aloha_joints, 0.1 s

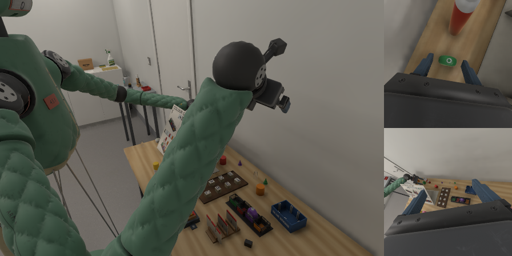R joints 37 46 0 113 -97 84 1, 766 -384 556, 56 63 -54, 63 -74 -22, 110. L joints 34 55 -47 88 -97 58 -46, 802 403 50, 25 -46 -85, -88 -48 0, 68. Torso joints 811. Base. Camera 500 -892 756, 15 89 -44, 98 -20 -7
[0.589, 0.955, -0.821, 1.544, -1.690, 1.010, -0.796, 0.62, 0.640, 0.810, -0.007, 1.972, -1.689, 1.468, 0.013, 1.00, 0.811, 0.000, 0.000, 0.000]

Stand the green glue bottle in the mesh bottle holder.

[0.589, 0.951, -0.822, 1.540, -1.691, 1.009, -0.797, 0.62, 0.640, 0.810, -0.006, 1.973, -1.688, 1.468, 0.013, 1.00, 0.811, 0.000, 0.000, 0.000]
